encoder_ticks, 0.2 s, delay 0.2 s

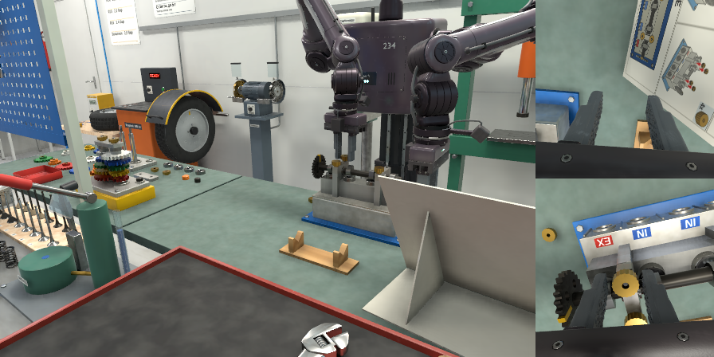R joints 144 -3 -133 124 -26 25 -142, 334 -6 1047, 0 0 -100, 13 99 0, 33. L joints 110 46 -118 91 -76 13 43, 522 278 1039, 0 0 -100, 100 -1 0, 42. Torso joints 816. Base. Camera 1321 496 1360, -74 -59 -32, -61 79 -5
3685,2011,531,3464,1752,2327,432,33,3304,2570,700,3088,1181,2200,2542,42,816,0,0,2048

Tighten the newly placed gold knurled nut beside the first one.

3681,2014,531,3463,1747,2327,450,0,3304,2569,700,3088,1181,2200,2542,42,816,0,0,2048
